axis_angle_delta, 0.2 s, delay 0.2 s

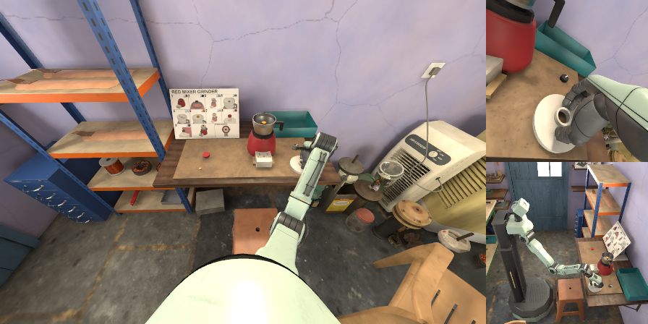R 708 -322 50, 2 0 -100, 96 -29 2, 51, tips 20 21 148, 31 91 150, 8 91 150, -13 49 80. Base. Head 0 46. Camera 111 0 665, 69 0 -72, 0 -100 0

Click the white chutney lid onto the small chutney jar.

position: 0.0 0.2 0.0; rotation: -0.09 -0.36 -0.93 0.2; gripper: 3.7; thumb: 0.0 0.8 0.0; index: 0.0 -0.8 0.0; middle: 0.0 -0.9 0.0; ring: 0.0 0.0 0.0
base: 0.0 0.0 0.0
head: -0.1 0.0
